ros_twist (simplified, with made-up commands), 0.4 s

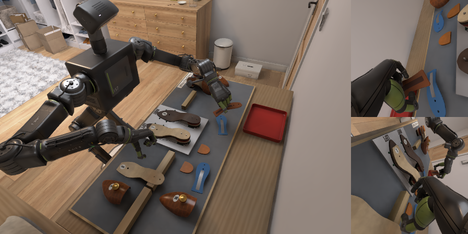R 396 -225 104, 45 -1 -89, -1 100 -1, 37, tips 15 11 113, 15 83 114, 6 43 74, -10 40 64, -22 40 58. L 587 133 109, 39 9 -91, -63 75 -20, 22, tips 17 -21 107, 17 -71 108, 6 -45 63, -10 -43 56, -22 -42 51. Base. Camera 758 -614 775, -37 62 -69, 88 47 -5

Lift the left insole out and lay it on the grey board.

right_twist: {linear: {x: 0.003, y: 0.225, z: 0.002}, angular: {x: 0.00, y: 0.00, z: 0.00}}
right_gripper: {position: 0.037}
right_thumb: {thumb_x: 0.000, thumb_y: 0.000, thumb_z: 0.000}
right_index: {index_x: 0.000, index_y: 0.000, index_z: 0.000}
right_middle: {middle_x: 0.000, middle_y: 0.000, middle_z: 0.000}
right_ring: {ring_x: 0.000, ring_y: 0.000, ring_z: 0.004}
right_little: {little_x: 0.000, little_y: 0.000, little_z: 0.000}
left_twist: {linear: {x: 0.175, y: 0.072, z: 0.000}, angular: {x: -0.22, y: 0.01, z: 0.67}}
left_gripper: {position: 0.007}
left_thumb: {thumb_x: 0.003, thumb_y: -0.005, thumb_z: -0.003}
left_index: {index_x: 0.002, index_y: 0.005, index_z: -0.003}
left_middle: {middle_x: 0.000, middle_y: 0.000, middle_z: 0.000}
left_ring: {ring_x: 0.000, ring_y: 0.000, ring_z: 0.000}
left_little: {little_x: 0.000, little_y: 0.000, little_z: 0.000}
cmd_vel: {linear: {x: 0.000, y: 0.000}, angular: {z: 0.000}}
